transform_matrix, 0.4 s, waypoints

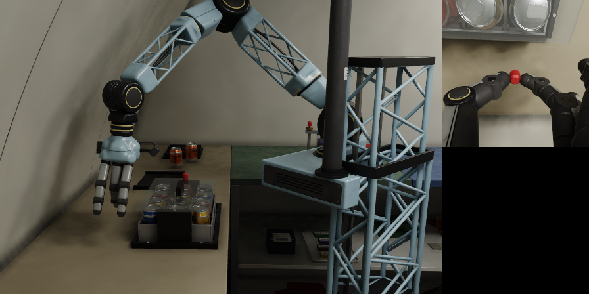R 313 640 961, 1 9 -100, -74 67 5, 13, tips 0 -20 175, 30 100 174, 0 17 177, -30 99 175. Base. Camera -754 1198 1362, 74 -64 -22, -65 -76 0
matrix: -0.676 -0.737 0.009 0.313 -0.733 0.674 0.090 0.640 -0.072 0.054 -0.996 0.961; gripper: 0.013; thumb: 0.000 -0.020 0.175; index: 0.030 0.100 0.174; middle: 0.000 0.017 0.177; ring: -0.030 0.099 0.175
base: 0.000 0.000 0.000

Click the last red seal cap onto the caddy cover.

matrix: -0.678 -0.735 -0.018 0.224 -0.733 0.674 0.091 0.593 -0.055 0.075 -0.996 0.999; gripper: 0.000; thumb: 0.000 -0.013 0.173; index: 0.030 0.094 0.176; middle: 0.000 0.006 0.174; ring: -0.030 0.096 0.176
